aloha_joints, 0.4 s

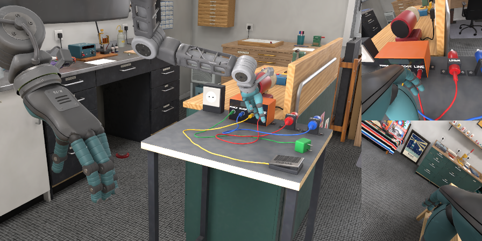R joints -6 88 -29 144 22 -57 76, 359 -288 247, 0 0 -100, 100 0 0, 96, tips 15 -12 123, 21 106 124, 4 106 125, -13 107 122. L joints -34 28 25 104 2 -75 123, 265 624 79, 38 7 -92, 52 -84 15, 70, tips 15 -4 124, 24 -89 125, 6 -89 125, -10 -40 66. Torso joints 602. Base. Camera 760 -609 508, -54 78 -33, 82 58 1
[-0.594, 0.488, 0.437, 1.820, 0.040, -1.317, 2.151, 0.73, 0.015, -0.004, 0.124, 0.024, -0.089, 0.125, 0.006, -0.089, 0.125, -0.010, -0.040, 0.066, -0.100, 1.544, -0.513, 2.511, 0.377, -0.993, 1.334, 1.00, 0.015, -0.012, 0.123, 0.021, 0.106, 0.124, 0.004, 0.106, 0.125, -0.013, 0.107, 0.122, 0.602, 0.000, 0.000, 0.000]

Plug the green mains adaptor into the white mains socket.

[-0.596, 0.590, 0.345, 1.799, 0.037, -1.160, 2.039, 0.73, 0.015, -0.004, 0.124, 0.024, -0.089, 0.125, 0.006, -0.089, 0.125, -0.010, -0.040, 0.066, -0.099, 1.545, -0.512, 2.512, 0.378, -0.994, 1.334, 1.00, 0.015, -0.012, 0.123, 0.021, 0.106, 0.124, 0.004, 0.106, 0.125, -0.013, 0.107, 0.122, 0.602, 0.000, 0.000, 0.000]
